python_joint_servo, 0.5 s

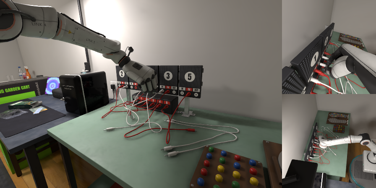R joints -11 34 70 -68 81 101, 810 -27 904, 41 0 -91, -1 -100 -1, 0, tips 28 57 176, 29 72 175, 9 62 104, -14 58 93, -30 56 83. Torso joints 328. Base. Camera 224 -402 1097, 77 58 -28, 59 -81 -6
arm.servo_j([-0.188, 0.589, 1.219, -1.189, 1.414, 1.756])
arm.gripper.move(0.000)
arm.move_thumb(0.028, 0.057, 0.176)
arm.move_index(0.029, 0.072, 0.175)
arm.move_middle(0.009, 0.062, 0.104)
arm.move_ring(-0.014, 0.058, 0.093)
arm.move_little(-0.030, 0.056, 0.083)
torso.move(0.328)
base.move(0.000, 0.000, 0.000)

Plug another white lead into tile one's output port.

arm.servo_j([-0.190, 0.613, 1.171, -1.192, 1.416, 1.741])
arm.move_thumb(0.034, 0.075, 0.170)
arm.move_index(0.028, 0.060, 0.169)
arm.move_little(-0.031, 0.056, 0.083)
